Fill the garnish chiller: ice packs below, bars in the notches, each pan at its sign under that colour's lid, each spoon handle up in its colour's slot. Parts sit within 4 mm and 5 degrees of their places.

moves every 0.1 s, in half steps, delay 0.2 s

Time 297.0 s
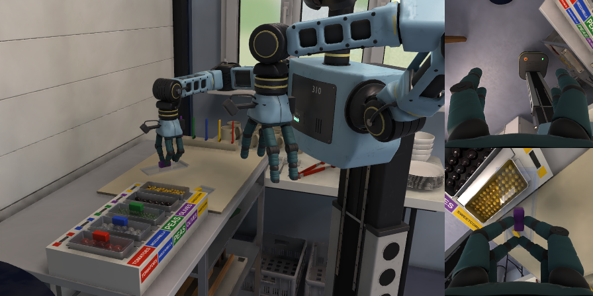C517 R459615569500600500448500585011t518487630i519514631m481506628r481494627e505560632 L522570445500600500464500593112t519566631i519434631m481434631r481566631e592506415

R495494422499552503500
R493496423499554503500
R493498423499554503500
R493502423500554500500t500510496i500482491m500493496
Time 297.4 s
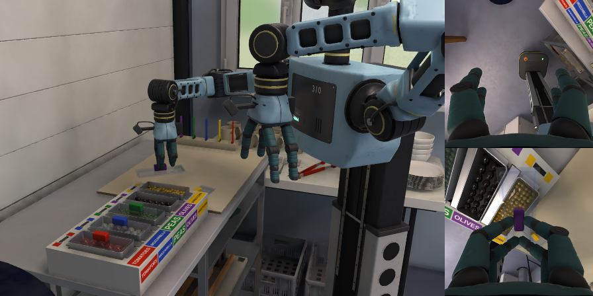C517 R458614557500600500474500597011t518487630i519514631m481506628r481494627e497565624 L522571445500600500464500593112t519566631i519434631m481434631r481566631e592506415

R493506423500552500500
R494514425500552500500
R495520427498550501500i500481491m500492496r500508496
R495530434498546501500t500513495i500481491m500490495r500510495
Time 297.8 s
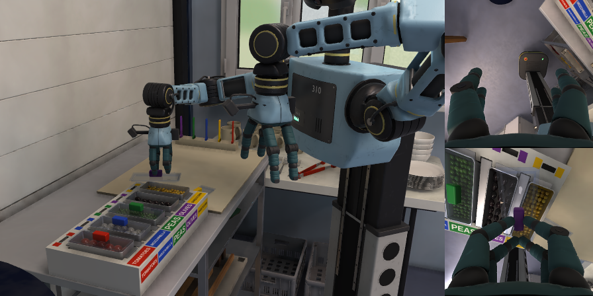C517 R456615545501600500503500600011t518487630i519514631m481506627r481494627e490570614 L522571445500600500464500593112t519566631i519434631m481434631r481566631e592506415

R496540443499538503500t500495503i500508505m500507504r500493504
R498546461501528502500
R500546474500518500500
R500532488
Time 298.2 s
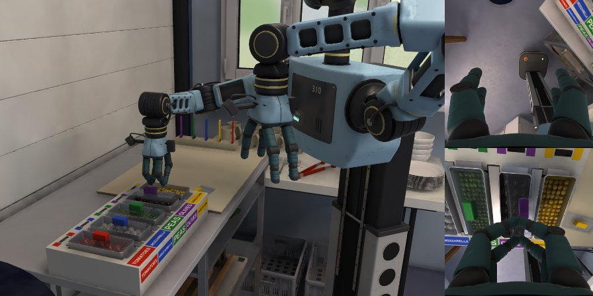C517 R455620535500600500527500596000t518491629i519506628m481507629r481492629e487574605 L522571445500600500464500593112t519566631i519434631m481434631r481566631e592506415

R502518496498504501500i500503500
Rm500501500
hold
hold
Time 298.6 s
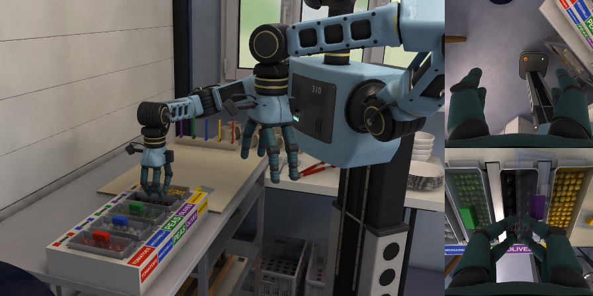C517 R455625532500600500533500594007t518488631i519512631m481512631r481487631e486577602 L522571445500600500464500593112t519566631i519434631m481434631r481566631e592506415

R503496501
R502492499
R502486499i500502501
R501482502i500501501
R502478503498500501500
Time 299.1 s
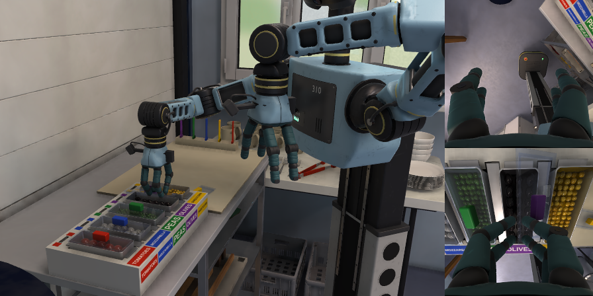C517 R455624532500600500533500594008t518488631i519513631m481513631r481487631e486577602 L522571445500600500464500593112t519566631i519434631m481434631r481566631e592506415

R501476509496500501500t500494500i500505500m500506500r500494500
R500476514489500502500t500492500i500507500m500508500r500493500
R499480524481500503500
R497488533473500506500
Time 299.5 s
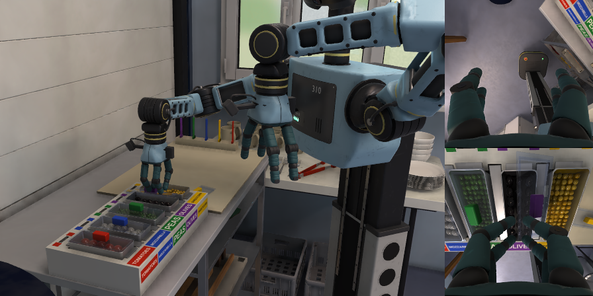C517 R455621532500600499533501594011t518487631i519514632m481513631r481486631e486576602 L522571445500600500464500593112t519566631i519434631m481434631r481566631e592506415

R496496538468500506500
R496504541469500508500r500499500
R496508538469500508500
R498512530476500506500
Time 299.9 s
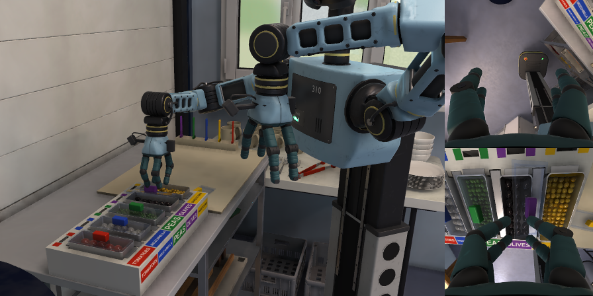C517 R454619536497599487533513594024t518480631i519520632m481520631r481480631e490574611 L522571445500600500464500593112t519566631i519434631m481434631r481566631e592506415

R500512522482500505500
R500510514488502503500
hold
R502504503
